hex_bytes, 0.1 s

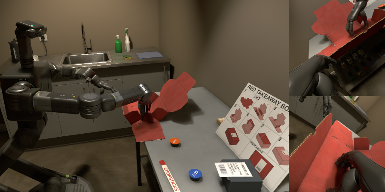R -34 662 1228, 0 100 0, -2 0 100, 66, tips 15 6 125, 21 88 125, 4 87 126, -12 89 121, -28 91 108. L -252 642 1413, 14 98 -17, -99 13 -5, 96, tips 15 12 123, 21 -106 124, 4 -106 125, -13 -107 122, -27 -102 104. Base. Camera 1530, -1 40 92, 100 3 0

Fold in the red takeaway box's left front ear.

8008008008008008005A57FF84C8018007D17FC7FF7E5800800800800800800800800800800800800800006800800800800800800800800800800800800800800800800800800
